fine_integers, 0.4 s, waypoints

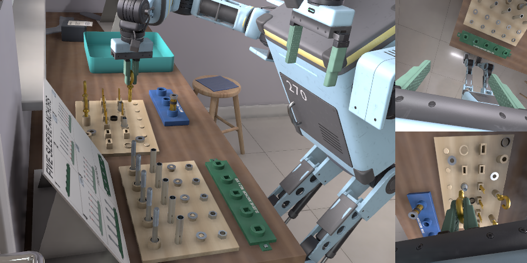R 538 -287 182, 1 -1 -100, 100 2 1, 10. L 368 278 419, 0 0 -100, 0 -100 0, 110. Base. Camera 907 907 689, -40 -79 -47, -91 41 9
53835,-28710,18159,21924,22265,50,973,36775,27807,41865,31409,24,-2,11000,0,0,0

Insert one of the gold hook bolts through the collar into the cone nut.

37936,-33979,17707,19528,24530,47,0,36757,27813,41873,31420,30,7,11000,-11,-1,0
